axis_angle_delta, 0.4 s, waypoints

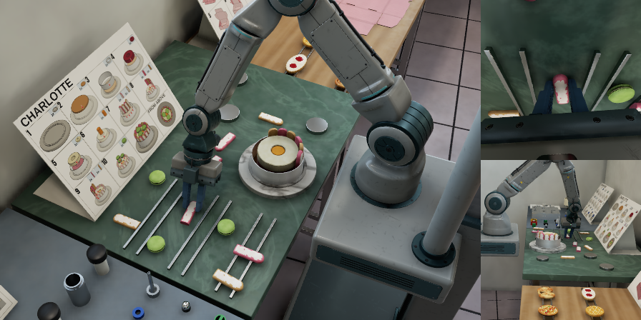R 473 198 15, -3 41 -91, -100 -7 0, 23. Base. Camera 40 898 1065, 27 -62 -74, -92 -39 -1

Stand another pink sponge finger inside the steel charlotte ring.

position: -0.4 -1.3 2.3; rotation: -0.03 0.74 -0.67 9.0; gripper: 2.2
base: 0.0 0.0 0.0
